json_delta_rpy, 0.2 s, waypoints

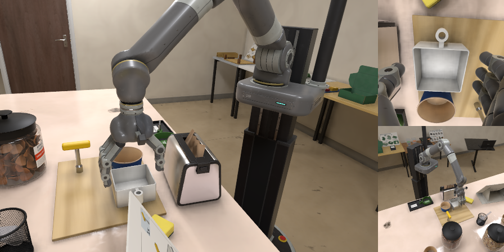R 656 -145 110, 0 0 -100, 86 -51 0, 129, tips 0 -78 176, 30 75 178, 0 75 178, -30 76 178. Base. Camera 1087 339 527, -75 -53 -40, -59 80 6

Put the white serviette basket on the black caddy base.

{"arm": {"position": {"x": -3.3, "y": -3.7, "z": -26.1}, "rotation": {"roll": 0.0, "pitch": -0.1, "yaw": -0.1}, "grip": 0.71, "thumb": {"thumb_x": 0.0, "thumb_y": 15.0, "thumb_z": 0.0}, "index": {"index_x": 0.0, "index_y": -12.0, "index_z": 0.0}, "middle": {"middle_x": 0.0, "middle_y": -12.0, "middle_z": 0.0}, "ring": {"ring_x": 0.0, "ring_y": -12.0, "ring_z": 0.0}}}
